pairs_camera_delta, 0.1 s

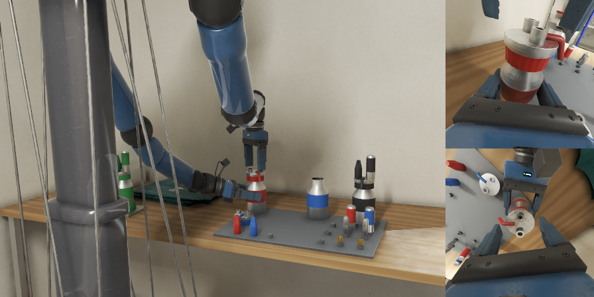R 114 57 1600, 3 99 15, -43 -13 90, 78. L 118 161 1618, 97 21 14, 11 16 -98, 71. Base. Camera 1338, -3 -99 -16

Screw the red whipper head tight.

R: position x=-1 y=+0 z=+0 rotation rx=-0.8 ry=-25.7 rz=-4.2 | L: position x=+0 y=+0 z=+0 rotation rx=+0.1 ry=+0.0 rz=+0.1 grip=-11 | base forward=+0 left=+0 turn_left=+0.0
